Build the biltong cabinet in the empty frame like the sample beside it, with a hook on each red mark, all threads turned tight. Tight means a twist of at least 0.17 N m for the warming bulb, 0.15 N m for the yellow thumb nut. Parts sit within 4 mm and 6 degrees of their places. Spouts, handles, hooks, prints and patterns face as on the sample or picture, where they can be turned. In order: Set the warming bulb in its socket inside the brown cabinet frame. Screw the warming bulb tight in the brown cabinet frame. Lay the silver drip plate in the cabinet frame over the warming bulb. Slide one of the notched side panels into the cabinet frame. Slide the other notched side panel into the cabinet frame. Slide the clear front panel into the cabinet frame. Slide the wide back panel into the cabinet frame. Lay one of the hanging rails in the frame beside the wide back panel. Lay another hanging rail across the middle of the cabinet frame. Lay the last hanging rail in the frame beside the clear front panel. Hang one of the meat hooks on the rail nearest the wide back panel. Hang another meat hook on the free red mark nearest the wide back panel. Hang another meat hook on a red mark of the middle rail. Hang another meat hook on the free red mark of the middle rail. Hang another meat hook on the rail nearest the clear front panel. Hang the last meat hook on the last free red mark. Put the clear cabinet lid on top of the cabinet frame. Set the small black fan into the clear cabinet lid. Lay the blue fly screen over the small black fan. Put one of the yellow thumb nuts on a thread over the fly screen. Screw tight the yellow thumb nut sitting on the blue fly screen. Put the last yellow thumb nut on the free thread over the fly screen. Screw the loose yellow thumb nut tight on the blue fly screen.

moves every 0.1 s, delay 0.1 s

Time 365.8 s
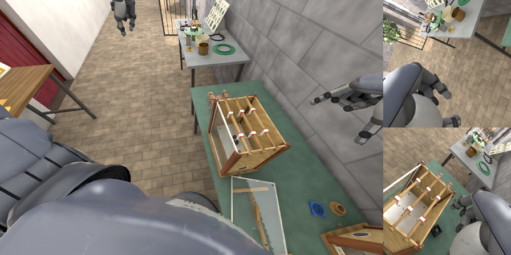C556 R580560296500600500468500595072t515488623i515605624m506544574r490540566l478539560e632559226 L439548390471595512464500407016t515475624i516432626m506457574r490460566l479461559e393503299 E521556

R500480500e500480500 L500479500e500480500
R500480500e500480499 L500480500e500480501
R500480500e500479499 L500480500e500480500
R500482500e500481498 L500483500e499481500
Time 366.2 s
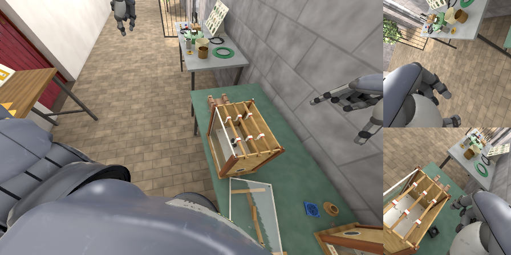C556 R580560296500600500468500595072t515488623i515605624m506544574r490540566l478539560e632559226 L439548390471595512464500407016t515475624i516432626m506457574r490460566l479461559e393503299 E521556

R500488500e500484496 L500488500e499483501
hold
hold
hold
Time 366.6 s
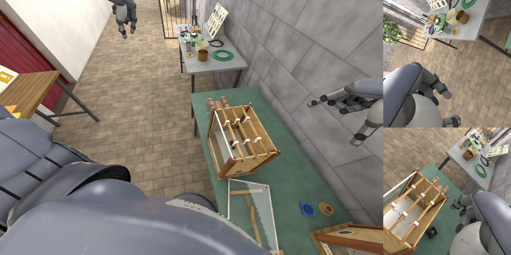C556 R580562296500600500468500595072t515488623i515605624m506544574r490540566l478539560e632559224 L439550390471595512464500407016t515475624i516432626m506457574r490460566l479461559e393502300 E521556

R500499500
hold
hold
Re499504504
Re497513512
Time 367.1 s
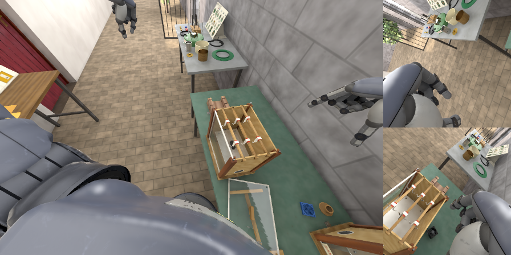C556 R580562296500600500468500595072t515488623i515605624m506544574r490540566l478539560e632559224 L439550390471595512464500407016t515475624i516432626m506457574r490460566l479461559e393502300 E521556

Re495521518
R500500501e492525524
Re490525526
Re488525527
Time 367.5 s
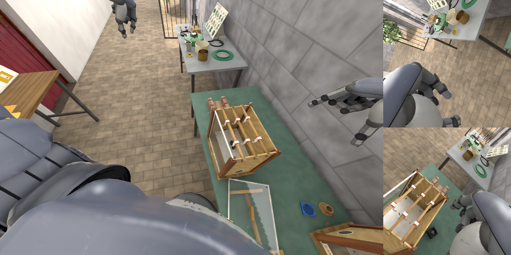C556 R580562296500600500468500595072t515488623i515605624m506544574r490540566l478539560e630567231 L439550390471595512464501407016t515475624i516432626m506457574r490460566l479461559e393502300 E521556

Re486525528
Re485521527
hold
hold
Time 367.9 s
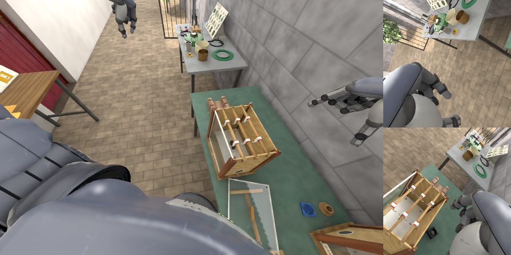C556 R580562296500600500468500595072t515488623i515605624m506544574r490540566l478539560e625577242 L439550390471595512464501407016t515475624i516432626m506457574r490460566l479461559e393502300 E521556

hold
hold
hold
R501507497t500503501i500494502e503502488
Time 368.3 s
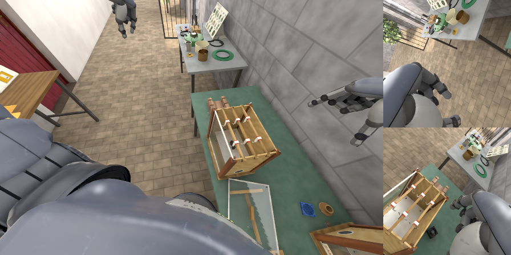C556 R580562296500600500468500595072t515488623i515605624m506544574r490540566l478539560e624578243 L439550390471595512464501407016t515475624i516432626m506457574r490460566l479461559e393502300 E521556

R502516495t500505502e508502472
R505526492499501501500e509504459
R508534490499503501500t500504500
R511541490500504502500t500505501i500495501l500501499
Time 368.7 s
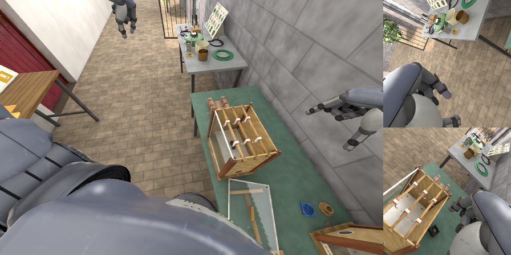C556 R581568294500600499468501595065t515492624i515600626m506544574r490540566l478539560e627579233 L439550390471595512464500407016t515475624i516432626m506457574r490460566l479461559e393502299 E521556

R513546491500504502500t500501500i500501500
R515548491499505503500i500501500l501500500e488525451
R514549491499506503500e482528455
R512549489499506503500e477529458
